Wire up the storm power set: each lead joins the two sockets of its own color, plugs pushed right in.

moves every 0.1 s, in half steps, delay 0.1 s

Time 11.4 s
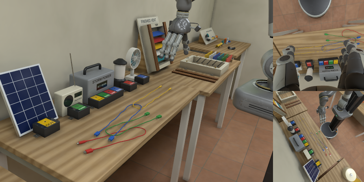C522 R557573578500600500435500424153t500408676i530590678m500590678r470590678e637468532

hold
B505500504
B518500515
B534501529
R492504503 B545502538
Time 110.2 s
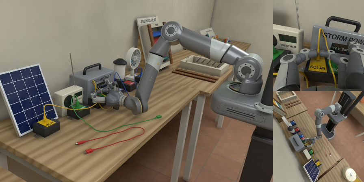C522 R454640588414503550550487586002t500485657i530600675m500511660r470595676e548549581

R500502500t500499499i500515491m500499497r500519490
R500500500t500495501i500521485m500507500r500522486
R505490502495500503500t500494501i500516487m500508500r500518487
R510480502489500506500t500502499i500510492m500496498
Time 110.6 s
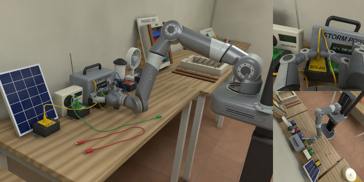C522 R454640588414505551550488586008t500483657i530617663m500514660r470615665e549547581

R508482502t500505499i500502498m500492498r500504497
Rt500507498i500497502m500490497r500498502
Rt500505501i500501499m500497502r500502498
Rt500499500m500501501
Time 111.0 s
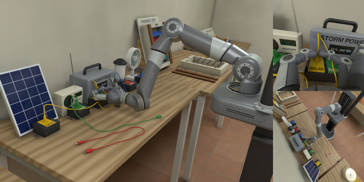C522 R456637588414505550550493586001t500486657i530621660m500510658r470621660e550545582

Rt500508495i500500501m500486492r500499501
Rt500517487i500492506m500473479r500492506
Rt500522483i500493506m500467471r500493506
Rt500524483i500492506m500466471r500492506
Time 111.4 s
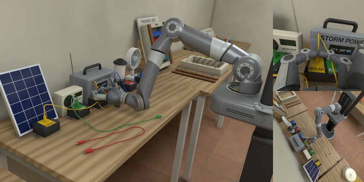C522 R456637589414505550550493586000t500486657i530619662m500509659r470619662e550545582

Ri500492506r500492506
R502504499i500492506m500465471r500492505
R502512499t500524482i500492505m500464470r500492505
R502520504i500492505r500492505
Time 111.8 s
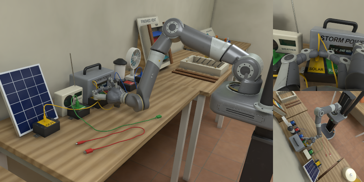C522 R455637589414504550550492586000t500488658i530611667m500509659r470611667e550546582

R504524503i500492505r500492505
R505526502t500524481i500492504m500463468r500492505
R505522502r500492504
R505524502
